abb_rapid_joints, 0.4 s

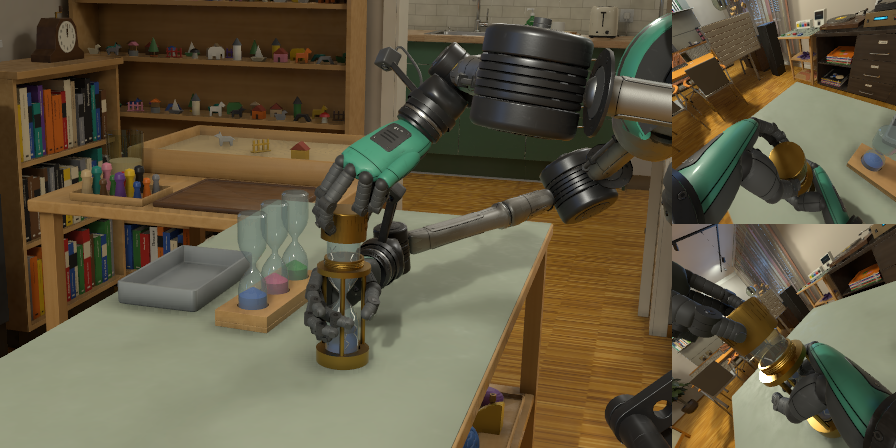R joints 25 52 -36 97 139 -36 -14, 490 -99 78, -19 96 -22, 98 21 6, 26, tips 15 28 123, 20 88 126, 3 50 126, -13 67 121, -28 70 109. L joints 108 -2 -95 91 59 -100 143, 497 -132 190, 27 -26 -93, -71 -71 -1, 50, tips 15 -14 124, 24 -79 125, 6 -79 125, -10 -43 56, -22 -41 51. Torso joints 214. Base. Camera 522 1044 477, -1 -97 -24, -100 1 1
T_ROB_R: MoveAbsJ [24.9,51.9,-36.1,97.3,139.5,-35.8,-13.9], vmax, fine, tool0;
T_ROB_R: g_MoveTo 26.3;
T_ROB_R: Set_thumb [15.0,27.8,122.7];
T_ROB_R: Set_index [20.5,87.9,126.4];
T_ROB_R: Set_middle [3.3,50.3,125.9];
T_ROB_R: Set_ring [-12.8,66.9,121.5];
T_ROB_R: Set_little [-28.3,69.6,108.6];
T_ROB_L: MoveAbsJ [107.9,-1.9,-94.9,91.1,58.6,-100.1,142.8], vmax, fine, tool0;
T_ROB_L: g_MoveTo 50.0;
T_ROB_L: Set_thumb [14.9,-14.1,124.3];
T_ROB_L: Set_index [23.6,-78.9,125.4];
T_ROB_L: Set_middle [6.0,-79.4,125.4];
T_ROB_L: Set_ring [-10.4,-43.1,55.7];
T_ROB_L: Set_little [-21.8,-41.3,50.8];
Set_torso [213.6];
Set_base [0.0,0.0,0.0];

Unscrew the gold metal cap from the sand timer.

T_ROB_R: MoveAbsJ [24.8,52.0,-35.8,97.0,139.7,-36.3,-14.0], vmax, fine, tool0;
T_ROB_R: g_MoveTo 50.0;
T_ROB_R: Set_thumb [15.0,11.8,123.7];
T_ROB_R: Set_index [20.5,102.4,125.3];
T_ROB_R: Set_middle [3.3,69.0,126.3];
T_ROB_R: Set_ring [-12.8,81.5,121.5];
T_ROB_R: Set_little [-27.8,83.9,109.1];
T_ROB_L: MoveAbsJ [109.3,7.0,-92.3,98.4,57.0,-96.0,138.6], vmax, fine, tool0;
T_ROB_L: g_MoveTo 35.3;
T_ROB_L: Set_thumb [16.6,-34.2,121.3];
T_ROB_L: Set_index [23.0,-69.1,124.7];
T_ROB_L: Set_middle [5.6,-69.6,123.4];
T_ROB_L: Set_ring [-10.7,-43.5,55.5];
T_ROB_L: Set_little [-21.4,-41.3,50.8];
Set_base [0.2,0.0,0.0];
